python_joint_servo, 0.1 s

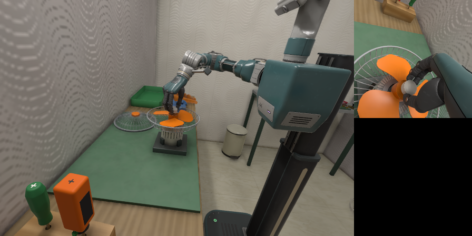R joints 94 55 -88 126 -101 59 -153, 453 -52 201, 0 0 -100, 66 75 0, 23, tips 15 27 125, 24 65 126, 7 65 125, -10 43 56, -22 42 51. Torso joints 683. Base. Camera 420 621 464, 2 -91 -42, -99 -6 8
arm.servo_j([1.636, 0.963, -1.530, 2.201, -1.762, 1.036, -2.676])
arm.gripper.move(0.023)
arm.move_thumb(0.015, 0.027, 0.125)
arm.move_index(0.024, 0.065, 0.126)
arm.move_middle(0.007, 0.065, 0.125)
arm.move_ring(-0.010, 0.043, 0.056)
arm.move_little(-0.022, 0.042, 0.051)
torso.move(0.683)
base.move(0.000, 0.000, 0.000)

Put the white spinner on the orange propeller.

arm.servo_j([1.623, 0.966, -1.535, 2.204, -1.777, 1.027, -2.675])
arm.gripper.move(0.008)
arm.move_thumb(0.015, 0.033, 0.123)
arm.move_index(0.023, 0.062, 0.125)
arm.move_middle(0.007, 0.062, 0.124)
arm.move_ring(-0.010, 0.042, 0.058)
arm.move_little(-0.021, 0.041, 0.053)
